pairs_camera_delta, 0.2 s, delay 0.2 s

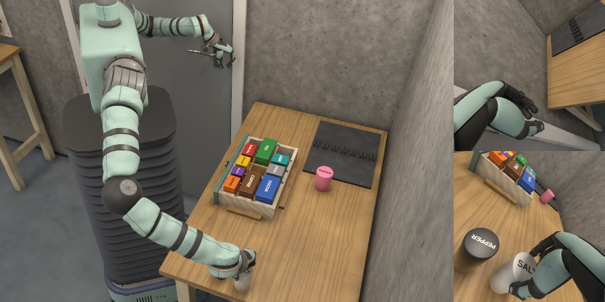R 48 339 1216, -1 74 68, 69 -48 54, 29, tips 13 10 105, 12 67 106, 6 37 58. L -6 -343 1728, -1 73 68, -97 17 -19, 13, tips 13 -26 105, 18 -52 106, 3 -52 105. Base. Camera 1136, 1 -74 -68

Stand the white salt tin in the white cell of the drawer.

R: position x=+0 y=-8 z=-9 grip=-15 thumb thumb_x=+0 thumb_y=+15 thumb_z=-2 index index_x=+1 index_y=-15 index_z=-2 middle middle_x=+0 middle_y=+0 middle_z=-4 | L: position x=+0 y=+0 z=+0 rotation rx=-0.1 ry=+0.0 rz=+0.0 grip=+1 thumb thumb_x=+0 thumb_y=+0 thumb_z=+0 index index_x=+0 index_y=+1 index_z=+0
